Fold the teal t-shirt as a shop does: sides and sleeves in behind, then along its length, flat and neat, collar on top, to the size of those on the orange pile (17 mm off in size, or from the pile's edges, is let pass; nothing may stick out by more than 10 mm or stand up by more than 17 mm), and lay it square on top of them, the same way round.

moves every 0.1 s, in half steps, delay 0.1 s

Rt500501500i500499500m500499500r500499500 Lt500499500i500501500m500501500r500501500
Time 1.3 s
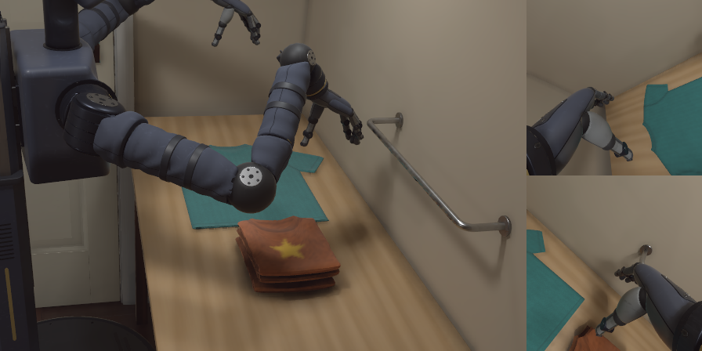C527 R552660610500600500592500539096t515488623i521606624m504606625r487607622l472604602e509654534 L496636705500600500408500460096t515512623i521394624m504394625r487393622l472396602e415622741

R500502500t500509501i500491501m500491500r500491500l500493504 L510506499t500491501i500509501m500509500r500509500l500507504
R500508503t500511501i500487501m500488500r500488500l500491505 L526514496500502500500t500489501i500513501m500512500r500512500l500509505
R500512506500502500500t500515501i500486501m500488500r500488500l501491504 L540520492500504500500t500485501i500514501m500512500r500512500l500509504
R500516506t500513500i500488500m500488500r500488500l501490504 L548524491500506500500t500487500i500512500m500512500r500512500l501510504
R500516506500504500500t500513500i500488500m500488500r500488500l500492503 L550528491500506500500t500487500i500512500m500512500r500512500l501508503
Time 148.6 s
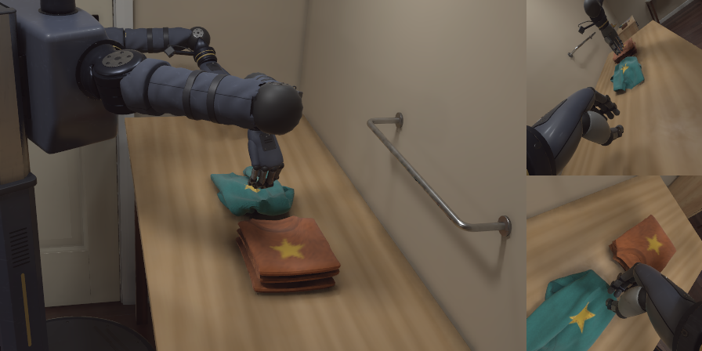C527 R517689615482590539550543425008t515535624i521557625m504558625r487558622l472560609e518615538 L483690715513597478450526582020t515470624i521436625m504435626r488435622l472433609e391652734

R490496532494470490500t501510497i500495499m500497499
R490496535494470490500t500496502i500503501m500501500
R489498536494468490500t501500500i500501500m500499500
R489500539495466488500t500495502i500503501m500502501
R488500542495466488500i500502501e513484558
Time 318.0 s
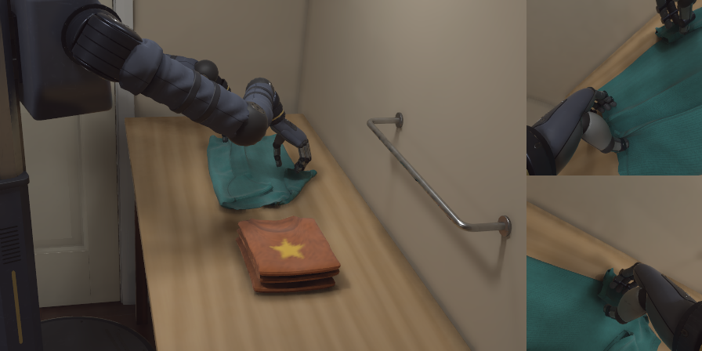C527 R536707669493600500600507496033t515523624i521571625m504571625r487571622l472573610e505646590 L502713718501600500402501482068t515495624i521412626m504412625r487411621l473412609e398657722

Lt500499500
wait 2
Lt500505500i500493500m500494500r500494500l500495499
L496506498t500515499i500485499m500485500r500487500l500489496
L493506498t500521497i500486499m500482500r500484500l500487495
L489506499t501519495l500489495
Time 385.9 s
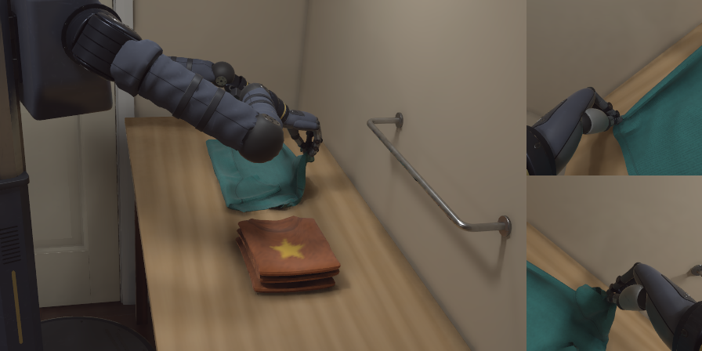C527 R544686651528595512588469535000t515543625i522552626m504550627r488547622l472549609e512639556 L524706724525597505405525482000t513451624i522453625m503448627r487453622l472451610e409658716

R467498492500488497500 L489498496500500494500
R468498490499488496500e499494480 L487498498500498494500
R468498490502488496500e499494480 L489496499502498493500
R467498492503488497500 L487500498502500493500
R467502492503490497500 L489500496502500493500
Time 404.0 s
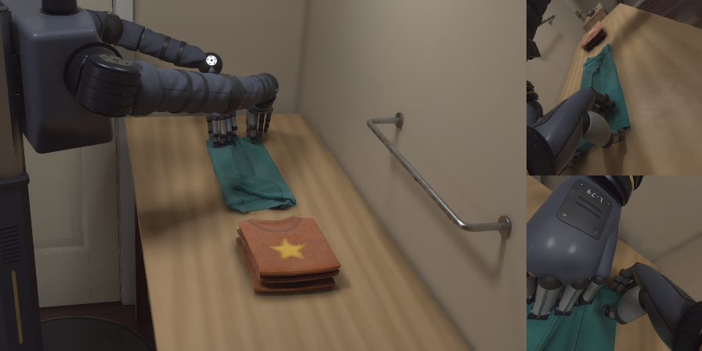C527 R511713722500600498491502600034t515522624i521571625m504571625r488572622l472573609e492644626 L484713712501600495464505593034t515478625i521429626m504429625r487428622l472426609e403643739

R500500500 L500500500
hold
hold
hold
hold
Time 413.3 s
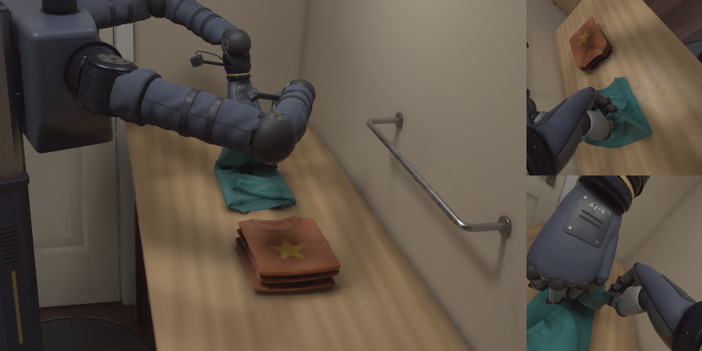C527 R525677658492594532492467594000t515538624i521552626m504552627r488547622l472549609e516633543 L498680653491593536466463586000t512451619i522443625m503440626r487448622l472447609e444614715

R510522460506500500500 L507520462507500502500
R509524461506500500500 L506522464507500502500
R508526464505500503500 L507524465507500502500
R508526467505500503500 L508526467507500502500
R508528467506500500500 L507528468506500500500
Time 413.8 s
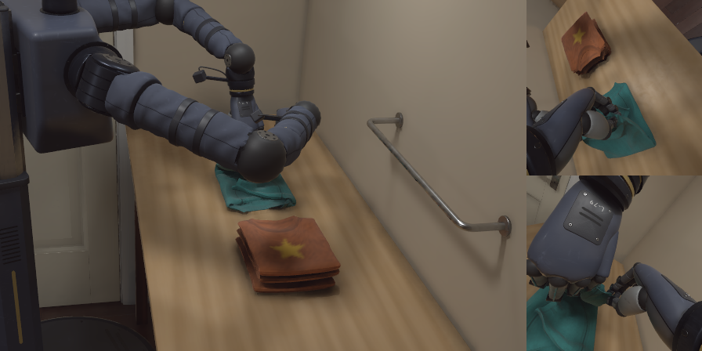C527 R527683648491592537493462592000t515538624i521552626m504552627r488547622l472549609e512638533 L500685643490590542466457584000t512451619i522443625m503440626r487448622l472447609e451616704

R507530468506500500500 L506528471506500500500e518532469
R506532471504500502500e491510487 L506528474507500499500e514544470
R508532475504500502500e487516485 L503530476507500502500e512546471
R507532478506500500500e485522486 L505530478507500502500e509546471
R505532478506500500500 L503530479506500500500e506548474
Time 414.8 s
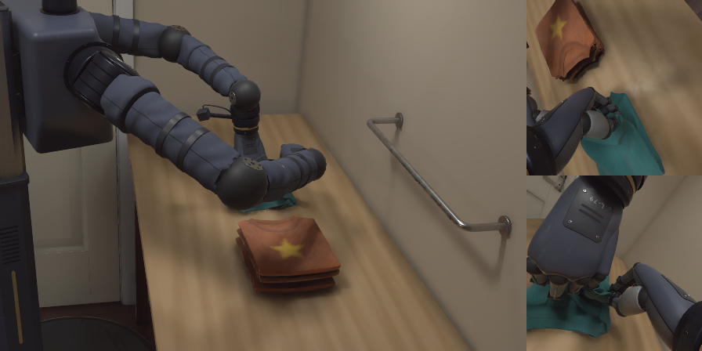C527 R530699635489588545493454588000t515538624i521553626m504552627r488547622l472549609e504648525 L503700631488585552467447578000t512450619i522442625m503440627r487448622l472447609e457637688

R502524493503500500500 L501522492504502502500e498524483
R500514497 L499514496t508471481i496524489e499514490
L499506498502500499500
hold
R500500500
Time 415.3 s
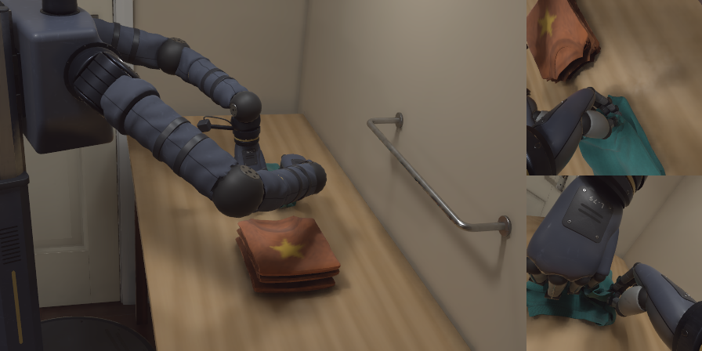C527 R531704633488587548494451587000t515538624i521553626m504552627r488547622l472549609e503651525 L503705629487583554468445577000t512450620i523443626m504440627r487448622l472448609e456643685

L500498500i497525488m500518492
hold
hold
Lt510470481r500502500l500501500
hold
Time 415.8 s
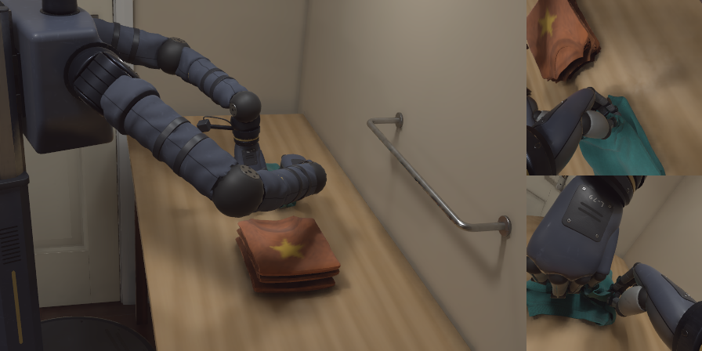C527 R531704633488587548494452587000t515538624i521553626m504552627r488547622l472549609e503651525 L503705629487583554468445577000t510450619i521443626m500441627r487449622l472448609e456643685

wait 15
R498500501 L500500503
R500500503 B500500498
R498500504 L498500504500498500500 B500500496
R498498504 B500500494
R498498507500498500500 L498500504 B500500492
R498500510 L498500507500498500500 B500500490
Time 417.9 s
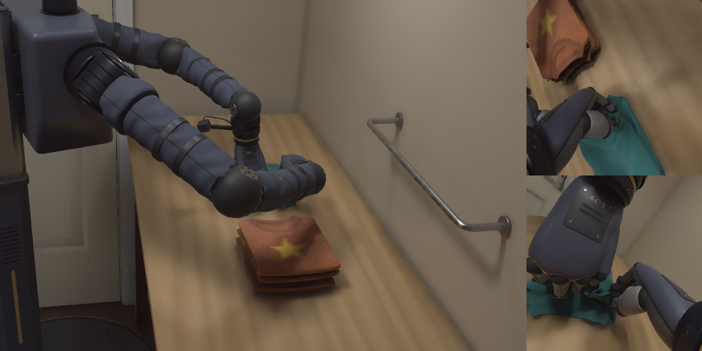C527 R531704633489587548495452587000t515538624i521553626m504552627r488547622l472549609e502651524 L503705629487583554468445577000t510450620i521442626m500441627r487449622l472449609e457643685

R498500513502496499500 L496500511 B500500489
R497500515 L496500514500496500500 B500500488
R497500521500496500500 L497500515500496500500 B500500486
R497500524500496500500 L497500518500496500500 B500500485
R497498524500494500500 L496500520500494500500 B500500483
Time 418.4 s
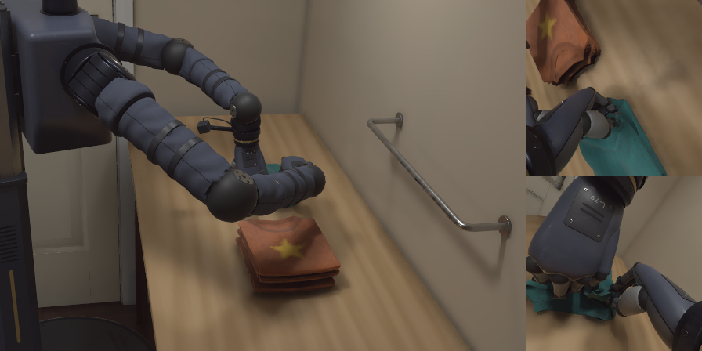C527 R531704631490587548495451587000t515538624i521553626m504552627r488547622l472549609e500653523 L503705627488583555469445577000t510450620i521442626m500441627r487449622l472449609e459643685

R494500526500494500500 L495498522500494500500 B500500482
R495500531500494500500 L495498525500494500500 B500500481
R495500534500494500500 L495500528500492500500 B500500480
R493500535500492500500 L495500528500492500500 B500500479
R493500538500492500500 L494500529500492500500 B500500478
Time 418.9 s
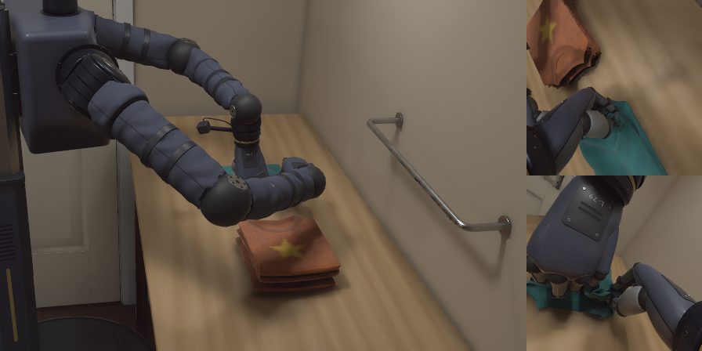C527 R532704629490587548497451587000t515538624i521553626m504552627r488547622l472549609e497655522 L504705626489583555470445578000t510450620i521442626m500441627r487449622l472449609e463643686

R494498539500492500500e519500534 L495500531501492502500 B500500477
R493498541499492498500 L495500534501492502500 B500500476
R493500541499492498500 L495500534500490500500 B500500476
R492500543500490500500 L493500535500490500500 B500500476
R494500545500490500500 L493500535500490500500 B500500475
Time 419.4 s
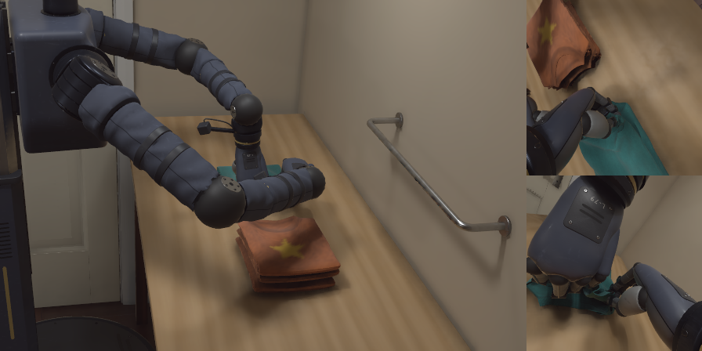C527 R532704628491587548497452587000t515538624i521553626m504552627r488547622l472549609e495656522 L504705625489583555471445578000t510450620i521442626m500441627r487449622l472449609e468643687

R492498546500492500500 L493500538500490500500 B500500475
R492500546500492500500 L493500538500490500500 B500500475
R492500546500490500500 L493500538500492500500 B500500476
R492500546500490500500e520500541 L494500536500490500500 B500500476
R492498546500490500500 L494500536501490502500 B500500476
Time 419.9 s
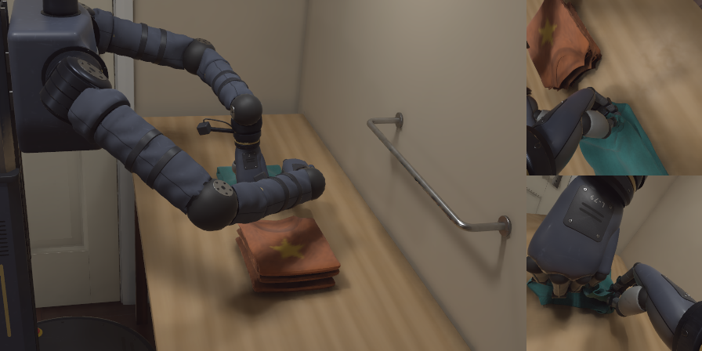C527 R532704627490587548498452587000t515538624i521553626m504552627r488547622l472549609e491658524 L504705624490583555471445578000t510450620i521442626m500441627r487449622l472449609e472644690

R494498545500490500500 L493500535501490502500 B500500476
R494500545502492499500 L493500535500490500500e490492532 B500500477
R492500543502492499500 L493498535500492500500 B500500478
R492500543500492500500 L494498536500492500500 B500500479
R494498542500492500500 L495500534500490500500 B500500480
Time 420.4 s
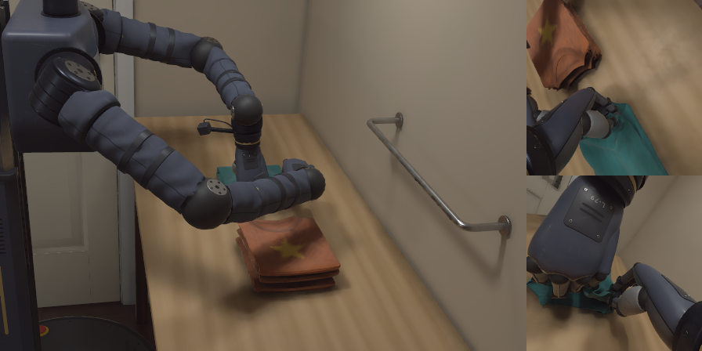C527 R532704628491587549497451587000t515538624i521553626m504552627r488547622l472549609e489659526 L504705625489583555471445578000t510450620i521442626m500441627r487449622l472449609e477642691

R493500541500492500500 L493500532500490500500 B500500481
R493500538500492500500 L495500531502492499500 B500500483
R494498536499492498500 L495500528502494499500 B500500484
R495498534499492498500e513492531 L494500526500494500500 B500500485
R495500531500494500500 L495500525500494500500 B500500486
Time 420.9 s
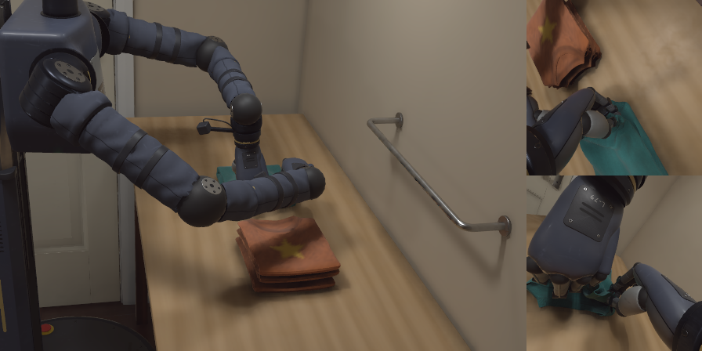C527 R532704629490587548497451587000t515538624i521553626m504552627r488547622l472549609e486660530 L504705625489583555470445578000t510450620i521442626m500441627r487449622l472449609e480642693

R495500528500494500500 L495500522501494502500 B500500488
R495500525500494500500 L497500521501494502500 B500500490
R497498524500496500500 L497500518500494500500 B500500491
R497500521500496500500 L496500517 B500500493
R497500515500496500500 L496500514500496500500 B500500495
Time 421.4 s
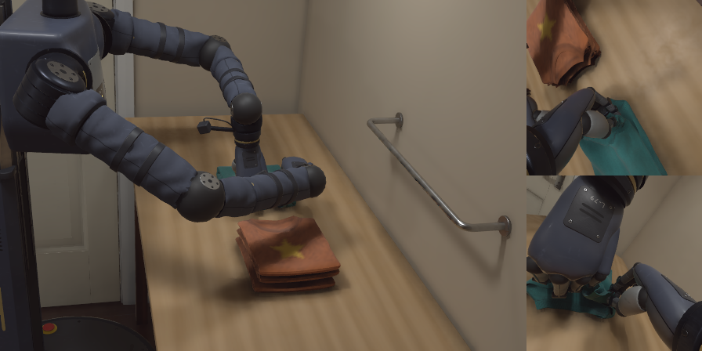C527 R531704630490587548496451587000t515538624i521553626m504552627r488547622l472549609e485659533 L504705627488583555470444577000t510450620i521442626m500441627r487449622l472449609e482642695

R498500513 L499500511 B500500497
R499498511500498500500 L499500508500498500500
R498500510 L498498507500498500500
R498500507
R498500504500498500500 L498500504
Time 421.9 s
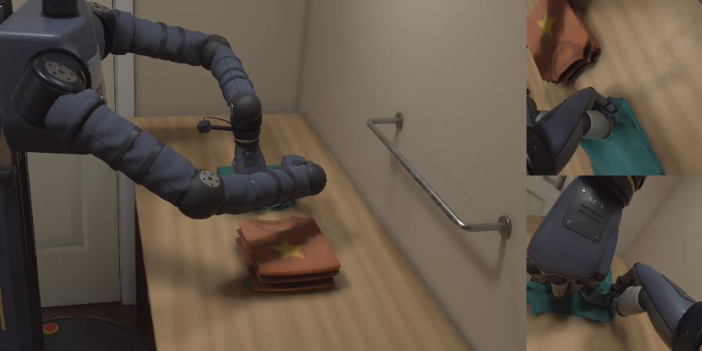C527 R531704632489587548495451587000t515538624i521553626m504552627r488547622l472549609e485660535 L503705628488583555469445577000t510450620i521442626m500441627r487449622l472449609e482642697

hold
hold
hold
hold
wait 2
L499502498506500500500
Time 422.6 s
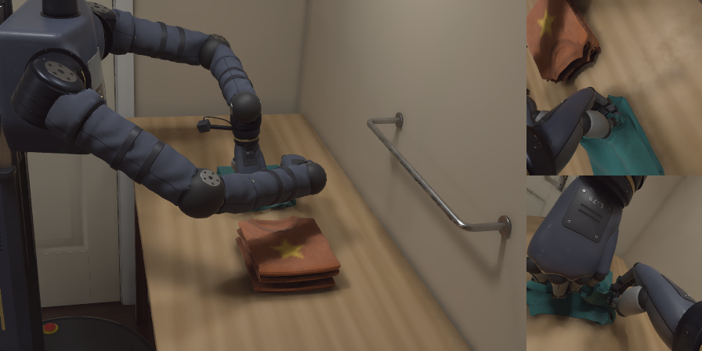C527 R531704633488587548494451587000t515538624i521553626m504552627r488547622l472549609e486660536 L503705629487583555468444577000t510450620i521442626m500441627r487449622l472449609e481642697

R502502499503500500500 L500502497510500502500
R502504499506500500500 L500504494514500504500
R502506499507500502500 L499506496517500504500
R504506499 L498506494520500504500
R504506499506500500500 L498506494521498503500
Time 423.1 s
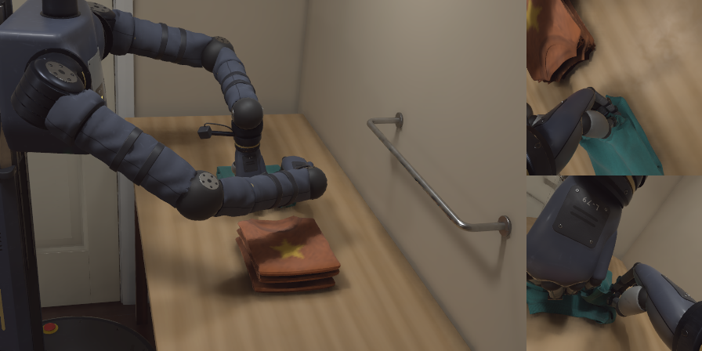C527 R531705633488585551494448585000t515538624i521553626m504552627r488547622l472549609e485661537 L503706628485576564470435570000t510450620i521442626m500441627r487449622l472449609e484642692

R502504499507500502500 L498506494521498503500
R502504499507500502500 L500506494520500504500
R503504500506500500500 L500506494518500506500
R503506500506500500500 L499508496517500504500
L497506497515500503500
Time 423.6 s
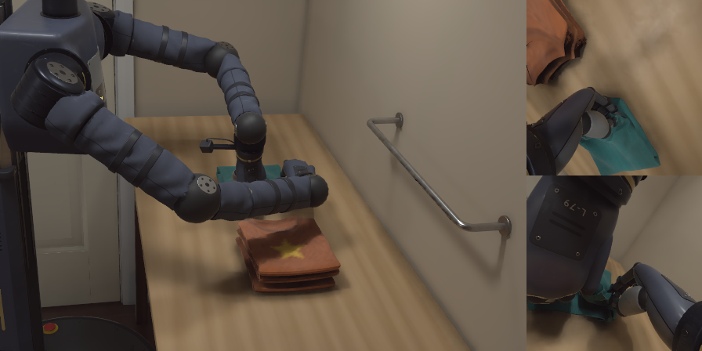C527 R532706633487582555495444582000t515538624i521553626m504552627r488547622l472549609e484664538 L503707627482562576473422557000t510450620i521443626m500441627r487449622l472449609e487642681

R503502497503500500500 L497504497513500502500
L499502498508500501500
L499500498
hold
hold
hold
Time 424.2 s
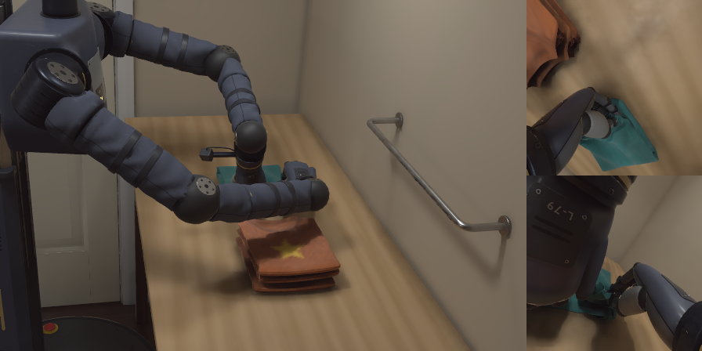C527 R532707632486581557495442581000t515538624i521553626m504552627r488547622l472549609e483665539 L503708627481556581474418551000t510450620i521443626m500441627r487449622l472449609e488642675

R500490506 L497490505497500500500
R498478513497502500500 L495480510494500500500
R497470515 L496472514492500499500
R496468517496500498500 L495470515490500498500
R494464518494500500500 L496466517490500498500
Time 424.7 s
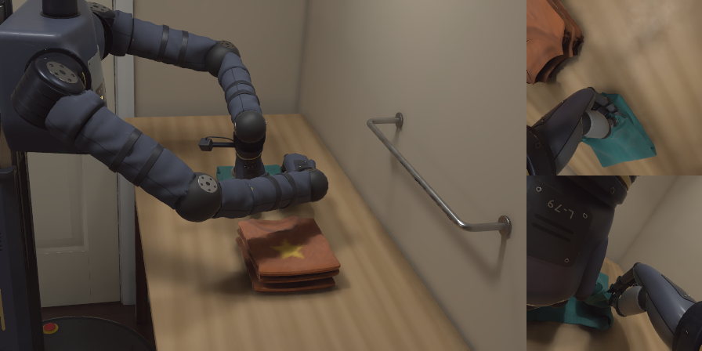C527 R532702635487582556495443582000t515538624i521553626m504552627r488547622l472549609e484663538 L502704629482560578473421554000t510450620i521443626m500441627r487449622l472449609e488641679

R496462520493500498500 L496464520490500498500
R494460524493500498500e517466498 L495462522490498498500
R494458526493500498500 L494460524490498498500
R491458529493500498500 L492460528487500498500e486476549
R490460532493500498500 L493460532487500498500e483474551
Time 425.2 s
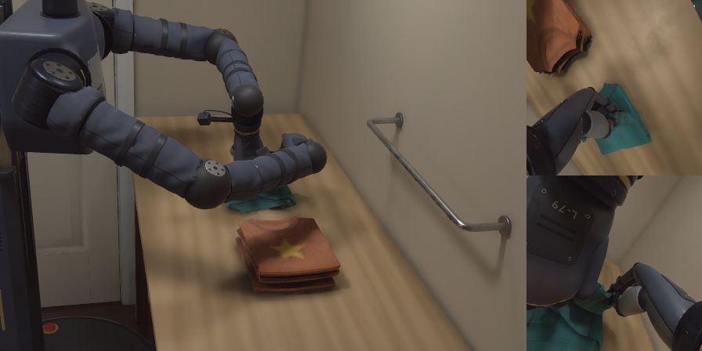C527 R530692641488586550495449586000t515538624i521553626m504552627r488547622l472549609e488656538 L501694634483568572471427562000t510450620i521443626m500441627r487449622l472449609e486636691

R490460538493500498500 L492462536487500498500
R490462540492500499500 L491464539487500498500
R490466543492500499500 L490468543487500498500
R489470546492500497500 L491470545485498497500
R488472547492500497500 L489474546485498497500
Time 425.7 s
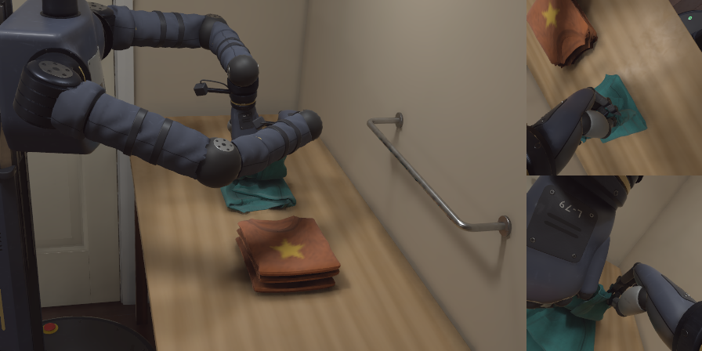C527 R528682651489589544494456589000t515538624i521553626m504552627r488547622l472549609e492647543 L499685645485577563470436571000t511450620i521443626m500441627r487449622l472449609e479631706

R488476550492500497500 L489476549486500496500
R488480550493500498500e511466546 L488480550487500498500
R488486550492500499500 L489486549487500498500
R488490547490500498500 L489490546485500497500
R488492547492500497500 L489492546485500497500
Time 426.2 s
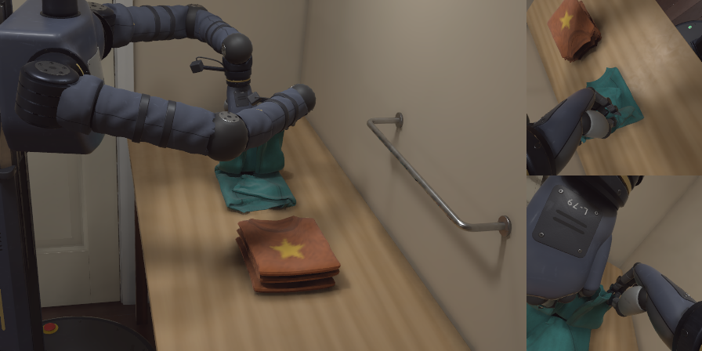C527 R525677664491593536493463593000t515538624i521553626m504552627r488547622l472549609e495638555 L496680657488585552468447579000t511449619i521442626m500441627r487449622l472449609e466629722

R491494545493500498500 L491494545486498496500
R490496543493500498500 L490496540487498498500
R490498538493500498500 L490498538489500499500
R490498535495500497500 L492498536490500498500
R492500531495500497500 L495498531492500497500
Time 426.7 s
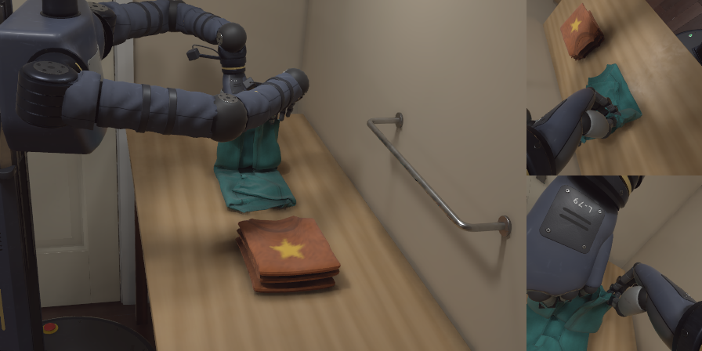C527 R522676675493595530492470595000t515538624i521553626m504552627r488547622l472549609e494634567 L493679668490591541466458584000t510449619i521442626m500441627r487449622l472449609e450629734

R494500526496502498500 L495500525492500497500
R497500515497502500500 L495500515
hold
hold
hold
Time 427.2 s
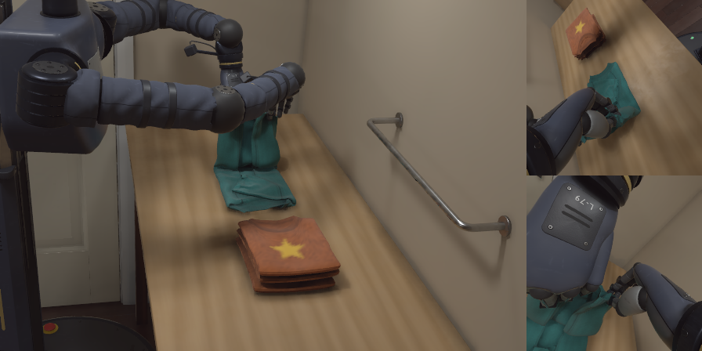C527 R521676680494596527493472596000t515538624i521553626m504552627r488547622l472549609e492632574 L492679672492593536466463586000t510449619i521442626m500441627r487449622l472449609e442628738

hold
L500500500
hold
hold
R501498489500498500500e505494493 L502498490501500502500
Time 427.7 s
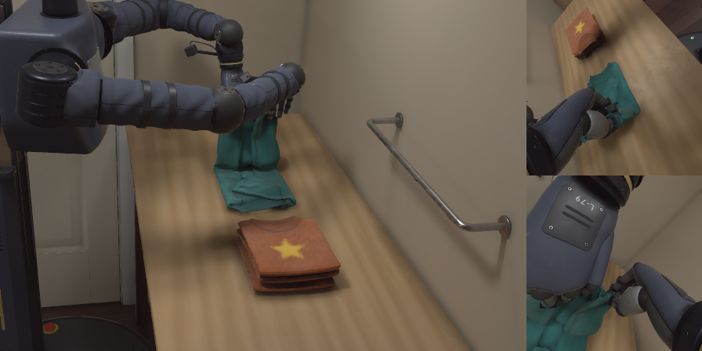C527 R521676680494596527493472596000t515538624i521553626m504552627r488547622l472549609e492632574 L493679672492593537466463586000t510449619i521442626m500441627r487449622l472449609e442628738

R505496478503498500500e509496479 L504498480504500502500
R508494472 L506498474507500502500
R508496469504498502500 L507498468508500501500e541496478
R508496467506498500500 L505498466510500502500
R508496464507500502500 L505498466510500502500
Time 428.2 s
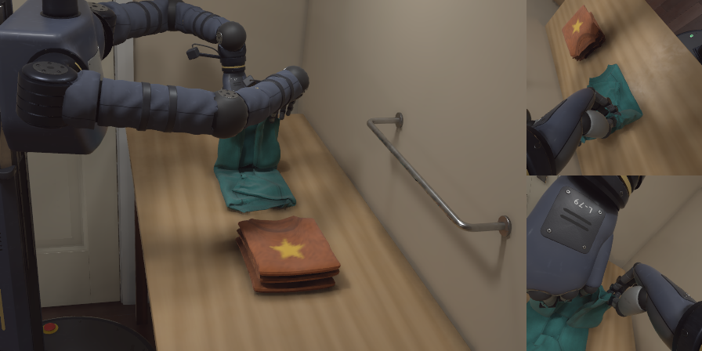C527 R522675674493595530491470595000t515538624i521553626m504552627r488547622l472549609e494632568 L494678666490590541466458584000t510449619i521442626m500441627r487449622l472449609e449629735

R510498462507500502500 L507500465511500504500
R509500461507500502500 L507500462511500504500
R510502460507500502500 L507502459510500502500
R512506458507500502500 L507504459511500501500
R510510457507500502500 L507510459513500502500
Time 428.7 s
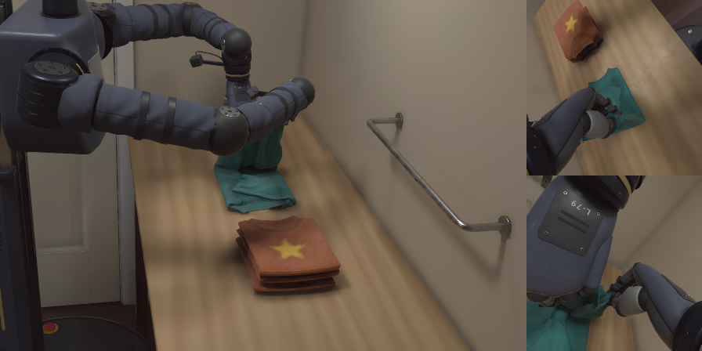C527 R525675664492593536492463593000t515538624i521553626m504552627r488547622l472549609e495636557 L496678657488586550468449580000t510449619i521442626m500441627r487449622l472449609e462629726

R510512457507500502500e497516460 L509514458513500502500
R510516457507500502500 L509516458513500502500
R510520457506500500500 L509518458513500502500
R509524458505500503500 L509522458513500502500
R509526458505500503500 L507526459513500502500
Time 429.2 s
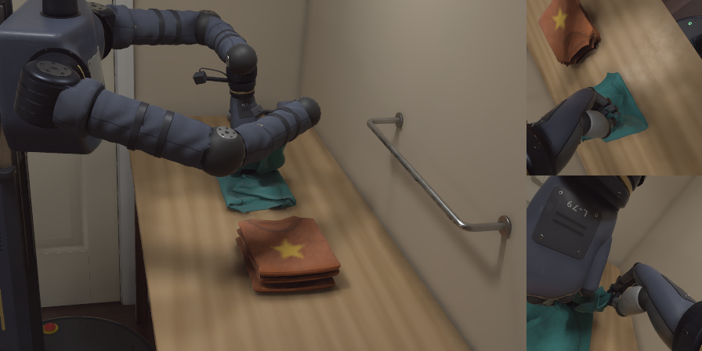C527 R528680652491590542493458590000t515538624i521553626m504552627r488547622l472549609e494642546 L498682646486579560469439573000t510449619i521442626m500441627r487449622l472449609e475630712

R510528460507500502500 L507528462511500504500
R510530462507498502500 L508530464511500504500e528504450
R508532464506500500500 L508532467513500502500e525506449
R507532468506500500500 L507532468511500501500
R506534471507500502500 L504534470510500502500
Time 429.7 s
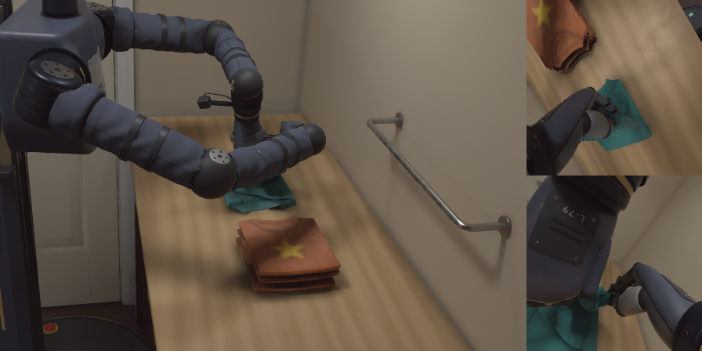C527 R530687642489588547493452588000t515538624i521553626m504552627r488547622l472549609e490650539 L501690637483571569471430565000t510449619i521443626m500441627r487449622l472449609e483633698

R506534474507500502500 L505532475510500502500
R506534476506500500500 L505532478510500502500
R506534479504500502500e492518497 L503534482508500501500
R504534483504500502500e493516501 L503534485508500501500
R504534486504500502500e491518505 L501532486507500502500
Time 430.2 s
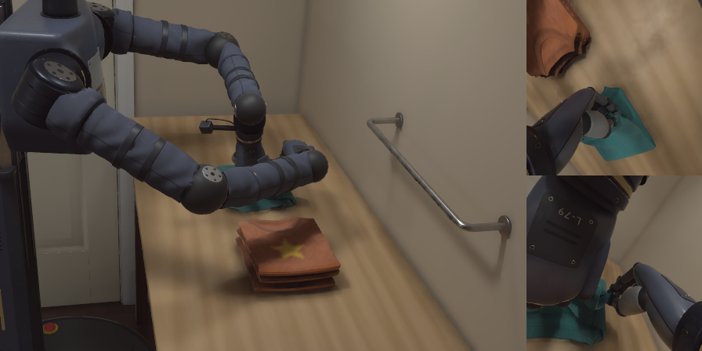C527 R531697636488585552494447585000t515538624i521553626m504552627r488547622l472549609e487658537 L502699631482564575472424558000t511449620i521443626m500441627r487449622l472449609e487637686

R503532492506500500500e491520508 L501528489506500500500
R502530493 L501528492506500500500
R502526493503500500500 L499524493
R503522495504500502500 L500520494503500500500
R502512496 L499512496
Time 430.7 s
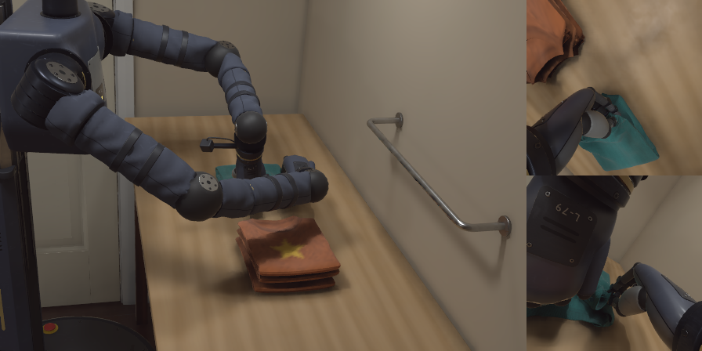C527 R532705634487582555494444583000t515538624i521553626m504552627r488547622l472549609e484662538 L502706628481560578473421555000t511450620i521443626m500441627r487449622l472449609e488641680

hold
R500500500 L498500501
hold
Rt507542476 Lt510471481
Rt504530485i498484492m501492494r499506501l499506501 L499498498t508483490i499516492m504511494r500496500l499495501
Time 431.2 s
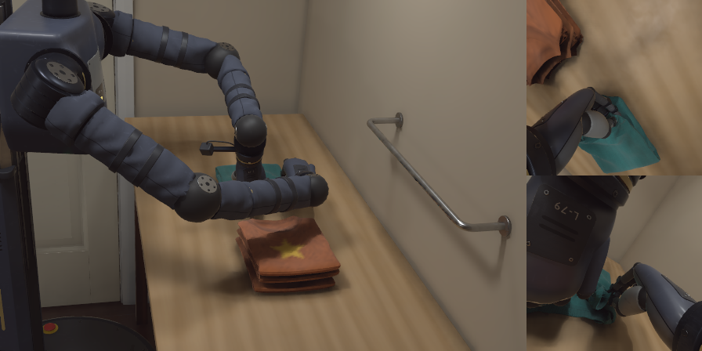C527 R532706633487582556495443582000t515538624i521553626m504552627r488547622l472549609e484664539 L502707628481559578473420554000t511450620i521443626m500441627r487449622l472449609e488642679

R502500499t501504497i500506500m500509499r499514501l498513501 L499496498497500500500t505508501i499499498m503498497r500485501l499486501
Rt501484501i502517500m500518499r499526502l499523500 L499496498494500500500t504527505i499487500m502488499r500482499l500478500
Rt501481501i504518500m500517500r500520500l501519499 L500496500493500498500t504531505i498485500m502487498r501486499
Rt500479502i503516499m500514500r501511499 L502496499495500497500t503528503i499485500m502487499r501490499
R499500498t500491500i501506499m500506499r501504498l501506499 L502496499496500498500t501511501i500494500m501495500l501496500
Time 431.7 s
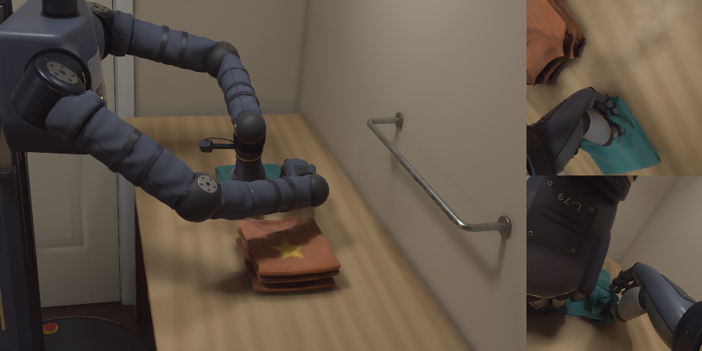C527 R532706633487582556495443582029t515525624i521569626m504569626r487571623l472571609e484663539 L502706628482563576473423557029t515474624i521430625m503430625r487431622l472427609e487642680

Rt500498500 L500496497496500498500t500501500i500499500m500499500
Rt500501500 L499496498496500498500
Rm500499500 L500496500494500500500m500501500
R500498500t500501500 L502496499493500498500i500501500
R500494497496500498500 L502494496490500498500
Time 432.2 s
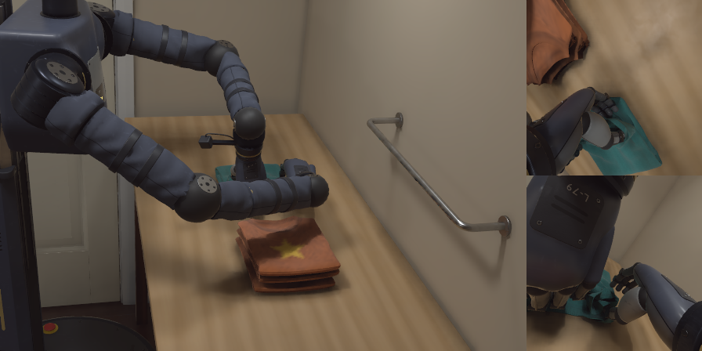C527 R532706633487582556495443582037t515521624i522573625m504573625r488573621l472575609e484664539 L503705627483566573472426561037t515479624i521427625m504427625r488427622l472425610e487641682

R500490494490500498500 L500490494487500498500
R502488493487500498500 L500486494483500496500
R502486496486500496500 L502484493480500496500
R502482496483500496500 L503484495479500494500
R503480495483500496500 L503482495476500494500
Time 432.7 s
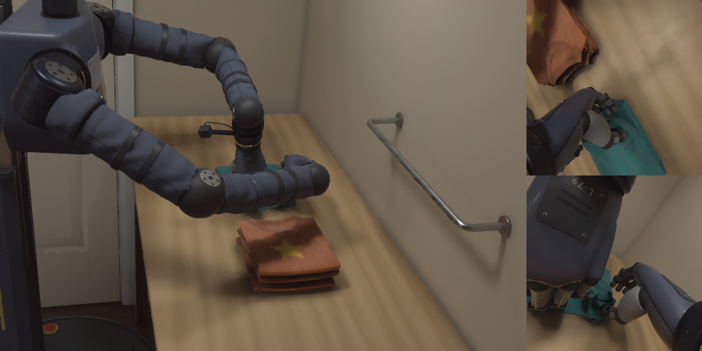C527 R533703632489587547493452587036t515521624i522573625m504572625r488573621l472575609e486660536 L503703625485577563469436571036t515479624i521428625m504427625r488427622l472425610e485641688

R503480495483500496500 L502478496474500494500
R503478497482500497500 L503478497474500494500e484494540
R502476499480500496500 L503478500475500495500
R502478499482500494500 L504478502475500495500
R503480500483500496500 L503478503478500495500
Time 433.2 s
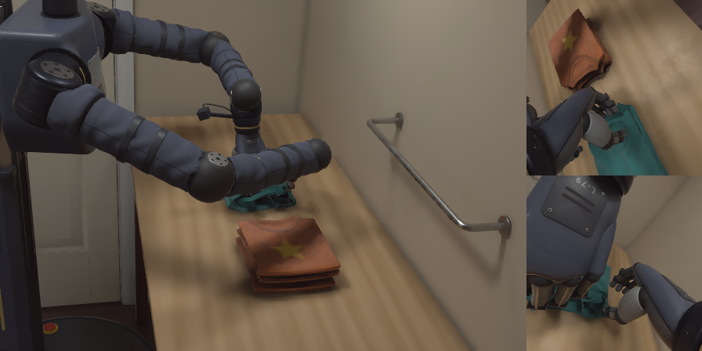C527 R534698630493595532492468594036t515521624i522573625m504572625r488573621l472575609e490650535 L504698624490590543466456583036t515479624i521428625m504427625r488427622l472425610e481641699

R503480500485500497500e514460507 L501480504480500496500
R501482502487500498500 L501484504482500494500
R501484502490500498500 L501486504485500497500
R501492502493500498500 L501490502492500499500
R500496500
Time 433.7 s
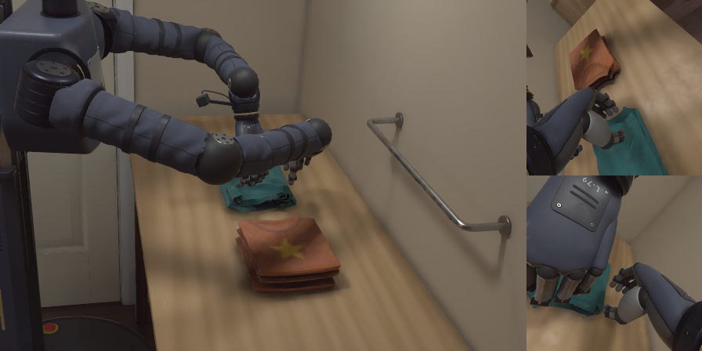C527 R535693630495598520491479597036t515521624i522573625m504572625r488573621l472575609e493641536 L505693624494596528465472589036t515479624i521428625m504427625r488427622l472425610e476641708

hold
hold
R500506503i499501500m500501500r500499500l500499500 L498506501496500498500i500499500r500501500l500501500
R500514506497498500500t500505499i499498500m500499500 L497514503493500498500t500495500i500502500m500501500
R498518507494498500500t500501500 L498520504492502499500t500499500i500501500
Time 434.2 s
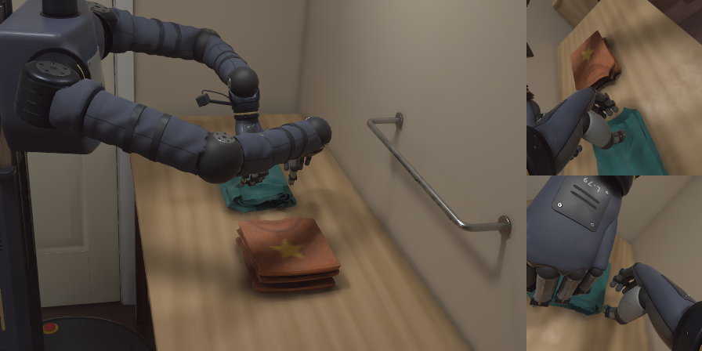C527 R535694630496598520491480598037t515521624i521573625m504572625r488573621l472575609e493641536 L505694624494597525465474590036t515479624i521428625m504427625r488427622l472425610e475642709

R498520507493498498500t500505499m500499500 L498520504490502498500t500494499i500503500m500502500r500501500
R497524508495498497500t500499500i500501500m500501500 L497522503489502496500t500501500i500500501m500501500
R497524508495498497500i501500500m500500501 L496524501487502498500
R498524507493500498500 L495526504487502498500i500499500
R498524507493500498500 L497526503487504498500
